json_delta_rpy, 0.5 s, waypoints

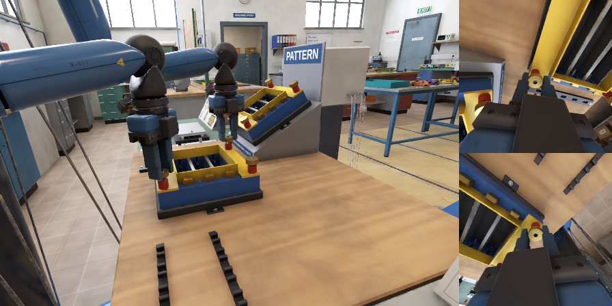R 306 -34 109, 0 0 -100, -48 -88 0, 29. L 470 193 109, 0 0 -100, -95 -32 0, 29. Base. Camera 410 -526 313, 8 94 -34, 99 -10 -4

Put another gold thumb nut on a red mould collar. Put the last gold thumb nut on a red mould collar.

{"right": {"position": {"x": -0.6, "y": -0.8, "z": -1.3}, "rotation": {"roll": 0.0, "pitch": 0.1, "yaw": -63.3}, "grip": 0.00}, "left": {"position": {"x": -0.8, "y": 0.6, "z": -2.4}, "rotation": {"roll": 0.0, "pitch": 0.0, "yaw": -62.7}, "grip": 0.00}, "base": {"forward": 0.0, "left": 0.1, "turn_left": 0.0}}
